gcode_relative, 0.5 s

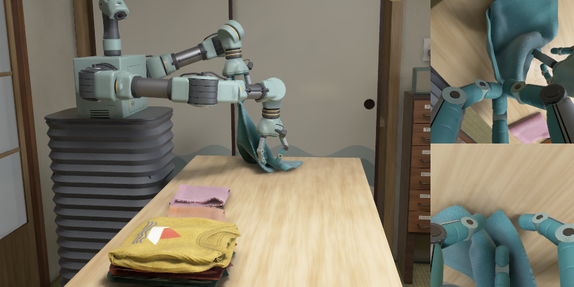R 585 -33 874, -6 10 -99, -100 -5 6, 43, tips 0 -30 146, 25 15 147, -26 15 147. L 471 61 1067, 10 -2 -99, 99 -1 10, 2, tips 0 9 145, 5 -6 143, -6 -7 143. Base. Camera 737 -1786 1290, -19 96 -20, 98 18 -3

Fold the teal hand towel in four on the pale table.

T1 G91 G1 X-4.1 Y6.8 Z-19.2 A-1.5 B-1.7 C-0.5 S43.1
T2 G91 G1 X-0.7 Y-0.1 Z-10.4 A0.0 B0.0 C0.0 S10.7
